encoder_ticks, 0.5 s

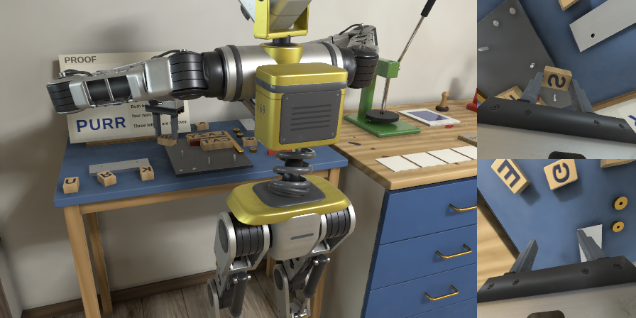R joints 100 41 -111 96 -83 76 -122, 469 -190 77, 0 0 -100, 8 100 0, 74. L joints 64 64 -68 128 81 -96 20, 341 240 81, 0 0 -100, 65 76 0, 49. Torso joints 426. Base. Camera -779 378 490, 87 -29 -41, -32 -95 1
3189,2510,790,3140,1099,2907,656,74,2781,2778,1276,3505,2965,960,2281,49,426,0,0,2048

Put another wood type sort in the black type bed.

3188,2509,790,3140,1099,2906,656,74,2837,2554,1208,3444,2939,926,1899,39,427,0,0,2048
